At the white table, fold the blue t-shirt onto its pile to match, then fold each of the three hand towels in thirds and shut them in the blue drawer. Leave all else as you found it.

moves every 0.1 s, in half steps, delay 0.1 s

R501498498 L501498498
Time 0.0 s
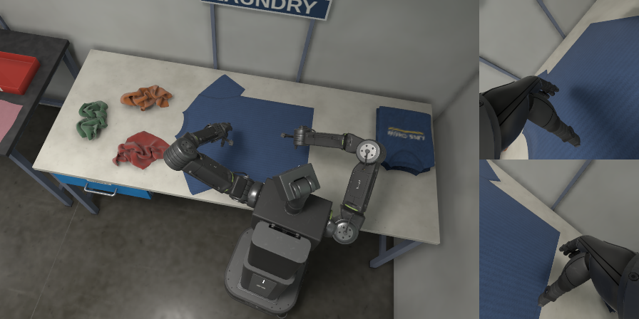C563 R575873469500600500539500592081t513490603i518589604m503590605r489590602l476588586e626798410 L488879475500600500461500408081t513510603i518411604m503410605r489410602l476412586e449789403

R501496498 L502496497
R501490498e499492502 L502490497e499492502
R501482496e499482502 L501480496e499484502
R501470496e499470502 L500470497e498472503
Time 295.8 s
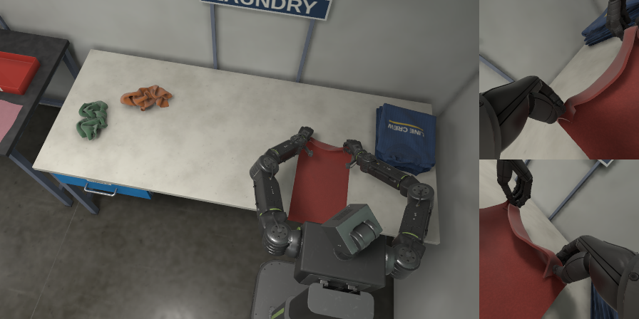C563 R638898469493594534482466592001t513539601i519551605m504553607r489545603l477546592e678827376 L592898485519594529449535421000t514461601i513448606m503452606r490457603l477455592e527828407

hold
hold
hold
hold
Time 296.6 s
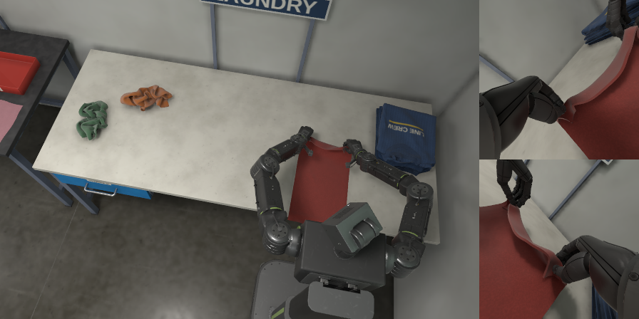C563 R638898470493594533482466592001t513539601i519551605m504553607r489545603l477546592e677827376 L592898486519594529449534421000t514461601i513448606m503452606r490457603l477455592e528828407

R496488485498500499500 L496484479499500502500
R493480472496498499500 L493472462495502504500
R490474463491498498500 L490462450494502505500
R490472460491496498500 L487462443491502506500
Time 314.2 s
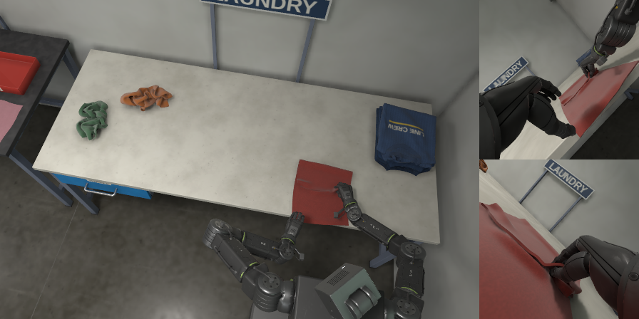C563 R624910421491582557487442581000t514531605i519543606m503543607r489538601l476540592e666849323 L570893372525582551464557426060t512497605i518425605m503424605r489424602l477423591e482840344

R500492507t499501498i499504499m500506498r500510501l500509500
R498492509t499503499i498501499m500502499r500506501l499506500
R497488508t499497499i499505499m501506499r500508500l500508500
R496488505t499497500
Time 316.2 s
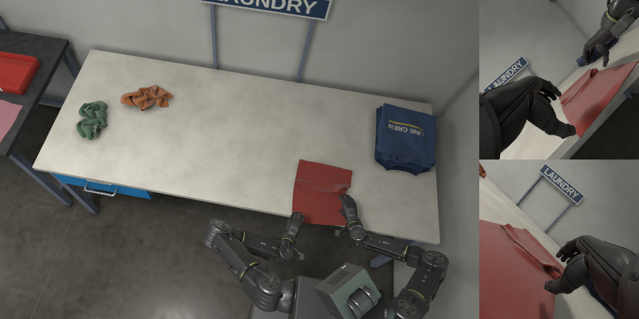C563 R621897392495582558493442581049t513509605i518570605m503570605r490571602l477572592e684842311 L570893372525582551464557426060t512497605i518425605m503424605r489424602l477423591e482840344

R483500395507504500500t500496500i500504500m500504500r500504500l501502500e514524458
R482504394510504500500m500502500r500502500l500502499e511528458
R482506394512504501500t500497500i500503500m500503500r500503500l500503499e507534453
R483506400512504501500e503542445
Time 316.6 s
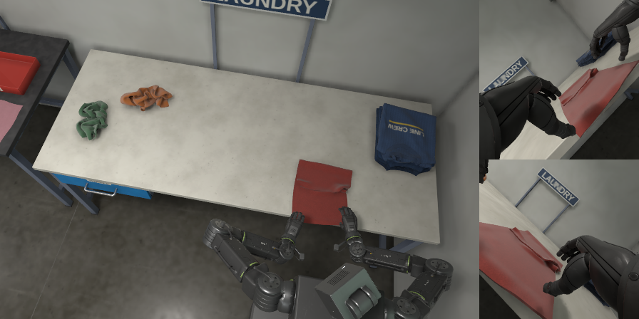C563 R619896378497580560495440580056t513505605i518574605m503574605r490574602l477575592e686845306 L570893372525582551464557426060t512497605i518425605m503424605r489424602l477423591e482840344

R488504426e500536453
hold
hold
R498500496
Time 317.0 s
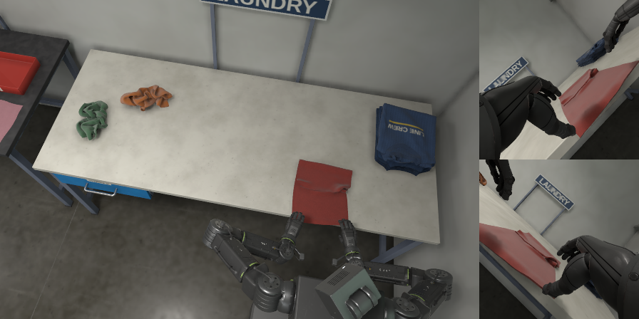C563 R617897365497577564497436577060t513504605i518576605m503576605r489576602l477577591e687850299 L570893372525582551464557426060t512497605i518425605m503424605r489424602l477423591e482840344

hold
hold
hold
R506514509502502501500t500498500i500502500m500502500r500502500l500502499e495510494 L502516504504498498500t501502500i500498500m500498500r500498500l500498499e505520494
R513528522503504500500t500497500i500503500m500503500r500503500e490520490 L506536512507496498500t501503500i500497500m500497500r500497500l500497499e511538486
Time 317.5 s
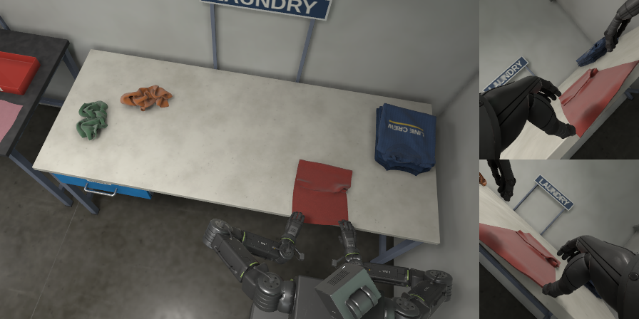C563 R617897365497577564497436577060t513503605i518576605m503576605r489576602l477577591e686850299 L570893372525582551464557426060t512497605i518425605m503424605r489424602l477423591e482840344

R520542533503504500500t500496500i500503500m500503500r500503500l500503499 L507552518508492496500t500503500i500496500m500497500r500496500l500497499e515554476
R522544537503504500500i500502500m500502500r500502500 L507556520511492496500t500503500m500498500e519560472
R524546535503504500500t500497500i500503500m500503500r500503500l500504498 L507558520511492496500t500503500i500497500m500497500r500497500l500498499e520560470
R524546535503506500500t500497500i500503500m500503500r500503500l500503499 L507558520511492496500t500503500m500497500r500497500e521560468
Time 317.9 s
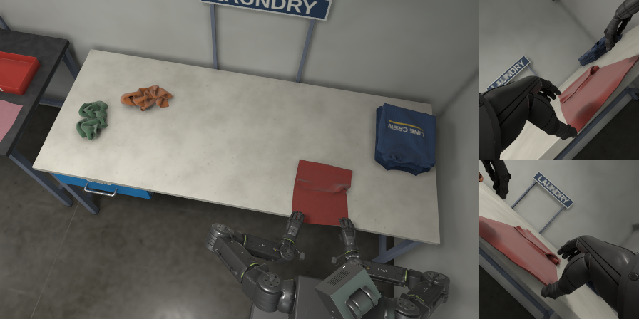C563 R619903370499576565498435576067t513500605i518579605m503579605r489579602l477579590e685853298 L571900375525580555467561427067t513501605i518421605m503421605r489420602l477420590e484847341

R522546537503506500500t500497500i500503500m500504500r500503500l500503498 L507558520511492496500t500503500i500497500m500496500r500497500l500497499e524560468
R521544536503506500500r500502500 L507556518511492496500m500498500e525556466
R515538526t500499500m500501500 L505548514e522542474
R509530514 L501538508
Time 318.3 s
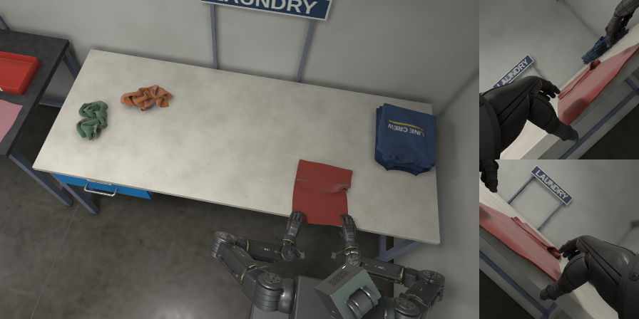C563 R623910376501575566501434575074t512496605i518583605m503583605r489583602l477581589e682856299 L572909379524575561472566430074t513504605i518417605m503417605r489417602l477417589e487856336

R504524505 L502528504
R500522503 L500524503
R500522503 L500522503
R500522503 L500522503
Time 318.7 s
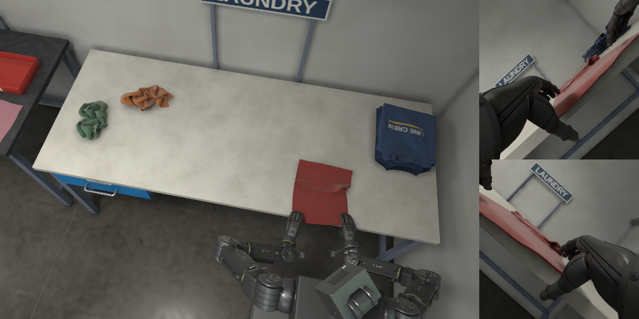C563 R624915378501575567501433575075t512496605i518583605m503583605r489583602l477580590e680858300 L572915380524574563473567431075t513505605i518417605m503417605r489417602l477417588e490860334

R500522503 L500522503
R499520502 L499520502
R500514500 L500514500
hold
